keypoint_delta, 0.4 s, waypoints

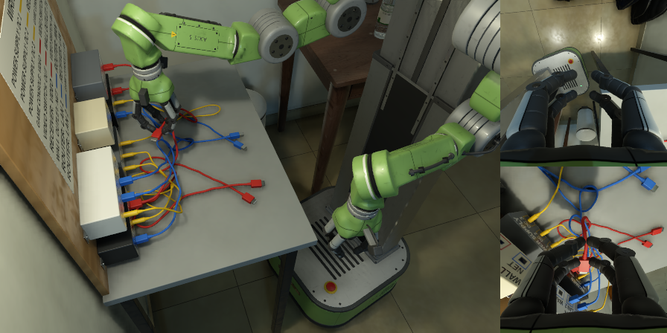R -213 677 677, 1 100 -2, 98 -1 -18, 0, tips 18 -4 147, 18 12 147, -18 15 145, -18 -13 144. L 218 791 416, 0 100 0, -98 0 -20, 20, tips 18 18 147, 18 -18 147, -18 -18 147, -18 18 147. Base. Camera 841, 0 78 63, 100 0 0

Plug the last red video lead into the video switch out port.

R465508610500500513488501490t500543463i500444446m500446452r500550456 L501499501495501498504501500t500499500i500499501m500500500r500501500 B500500500
